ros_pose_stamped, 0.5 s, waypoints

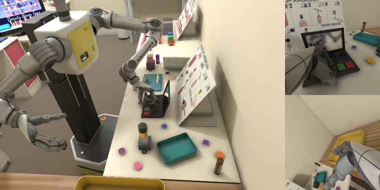R 348 -550 284, 78 55 -30, 52 -84 -17, 104, tips 9 -10 133, 25 112 135, 7 113 135, -11 113 131. L 502 -102 13, 13 -48 -87, -97 -25 -1, 12, tips 16 -31 122, 18 -71 123, 7 -47 73, -11 -45 65. Base. Camera 803 -876 778, -30 71 -64, 95 30 -10
right_pose: {position: {x: 0.3484, y: -0.5496, z: 0.2840}, orientation: {x: -0.787, y: -0.172, z: -0.546, w: 0.229}}
right_gripper: {position: 0.1037}
right_thumb: {thumb_x: 0.0088, thumb_y: -0.0100, thumb_z: 0.1331}
right_index: {index_x: 0.0249, index_y: 0.1123, index_z: 0.1349}
right_middle: {middle_x: 0.0065, middle_y: 0.1127, middle_z: 0.1353}
right_ring: {ring_x: -0.0114, ring_y: 0.1131, ring_z: 0.1313}
left_pose: {position: {x: 0.5015, y: -0.1021, z: 0.0127}, orientation: {x: 0.764, y: -0.592, z: 0.206, w: 0.153}}
left_gripper: {position: 0.0120}
left_thumb: {thumb_x: 0.0165, thumb_y: -0.0308, thumb_z: 0.1215}
left_index: {index_x: 0.0178, index_y: -0.0710, index_z: 0.1233}
left_middle: {middle_x: 0.0071, middle_y: -0.0470, middle_z: 0.0728}
left_ring: {ring_x: -0.0109, ring_y: -0.0448, ring_z: 0.0649}
base: {forward: 0.0000, left: 0.0000, turn_left: 0.000}

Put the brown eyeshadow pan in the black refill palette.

right_pose: {position: {x: 0.3483, y: -0.5496, z: 0.2840}, orientation: {x: -0.787, y: -0.172, z: -0.546, w: 0.230}}
left_pose: {position: {x: 0.5020, y: -0.1003, z: 0.0295}, orientation: {x: 0.764, y: -0.592, z: 0.206, w: 0.152}}
left_gripper: {position: 0.0178}
left_thumb: {thumb_x: 0.0153, thumb_y: -0.0256, thumb_z: 0.1227}
left_index: {index_x: 0.0172, index_y: -0.0724, index_z: 0.1233}
left_middle: {middle_x: 0.0071, middle_y: -0.0470, middle_z: 0.0738}
left_ring: {ring_x: -0.0108, ring_y: -0.0448, ring_z: 0.0650}
base: {forward: 0.0000, left: -0.0003, turn_left: 0.000}
